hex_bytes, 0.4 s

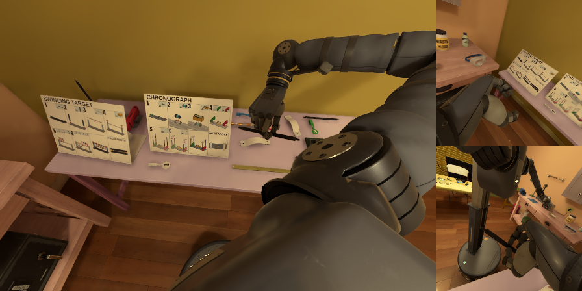R 146 389 308, 11 92 -38, -66 -22 -72, 1, tips 18 35 106, 19 55 107, 7 45 63, -10 43 56, -22 42 51. L -499 431 4, 47 58 67, 82 0 -58, 38, tips 15 -20 124, 24 -73 126, 6 -73 125, -10 -40 66, -21 -39 59. Base. Head -40 54. Camera 710, 0 81 58, 100 0 0

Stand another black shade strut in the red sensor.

7FB8027FF800800800FE88008008008008008008008008008008008008008008007FC8057FF8008008009AF800800800800800800800800800800800800800800800C4D83694D800800
